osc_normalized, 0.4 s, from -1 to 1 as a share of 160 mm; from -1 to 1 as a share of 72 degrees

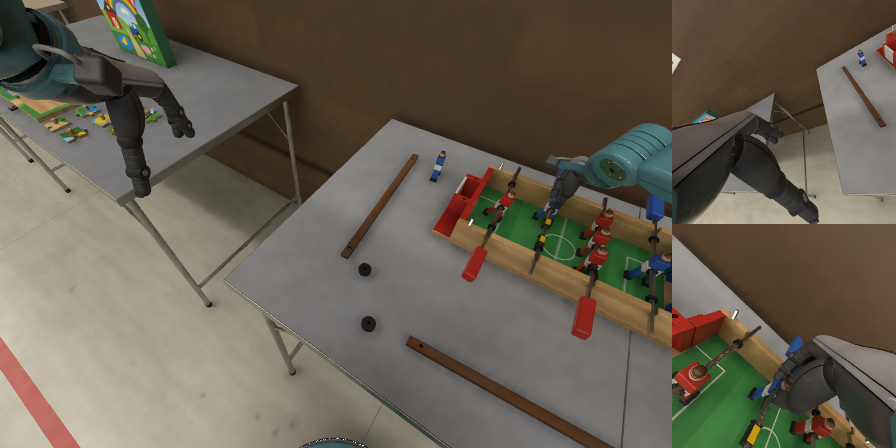R 650 -431 88, 2 1 -100, 88 -48 1, 12, tips 15 33 124, 22 60 125, 4 60 125. L 448 245 319, -3 0 -100, -100 0 3, 96, tips 15 12 123, 21 -106 124, 4 -106 125. Base. Camera 160 6 556, 63 5 -77, 8 -100 0

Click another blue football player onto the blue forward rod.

[-0.002, -0.005, -0.097, 0.000, 0.000, 0.003, 1.00, 0.006, 0.012, -0.008, -0.002, -0.007, -0.003, 0.000, 0.000, 0.000, 0.000, 0.000, 0.000, 0.000, 0.000, 0.000, -1.00, 0.000, 0.000, 0.000, 0.000, 0.000, 0.000, 0.000, 0.000, 0.000, 0.000, 0.000, 0.000]
